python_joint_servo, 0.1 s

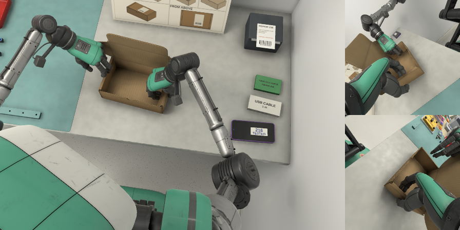R joints 40 25 -41 84 60 -84 -59, 480 -106 832, 4 -22 -97, -3 97 -23, 25, tips 15 27 124, 23 69 125, 6 66 125, -10 41 60, -21 40 54. L joints 44 26 -32 75 79 -89 -75, 508 119 890, 2 -8 -100, 15 99 -7, 32, tips 15 -23 124, 23 -70 125, 6 -70 126, -10 -40 66, -22 -39 60. Torso joints 306. Base. Camera 49 -169 1829, 34 2 -94, 14 -99 3
right.servo_j([0.694, 0.440, -0.714, 1.469, 1.053, -1.473, -1.026])
right.gripper.move(0.025)
right.move_thumb(0.015, 0.027, 0.124)
right.move_index(0.023, 0.069, 0.125)
right.move_middle(0.006, 0.066, 0.125)
right.move_ring(-0.010, 0.041, 0.060)
right.move_little(-0.021, 0.040, 0.054)
left.servo_j([0.774, 0.448, -0.561, 1.308, 1.383, -1.550, -1.304])
left.gripper.move(0.032)
left.move_thumb(0.015, -0.023, 0.124)
left.move_index(0.023, -0.070, 0.125)
left.move_middle(0.006, -0.070, 0.126)
left.move_ring(-0.010, -0.040, 0.066)
left.move_little(-0.022, -0.039, 0.060)
torso.move(0.306)
base.move(0.000, 0.000, 0.000)

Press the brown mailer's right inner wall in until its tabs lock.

right.gripper.move(0.026)
right.move_index(0.023, 0.068, 0.125)
right.move_middle(0.006, 0.067, 0.125)
right.move_ring(-0.010, 0.041, 0.062)
right.move_little(-0.021, 0.040, 0.056)
left.servo_j([0.753, 0.447, -0.564, 1.322, 1.372, -1.528, -1.292])
left.move_index(0.023, -0.069, 0.125)
left.move_middle(0.007, -0.070, 0.125)
left.move_little(-0.021, -0.039, 0.060)
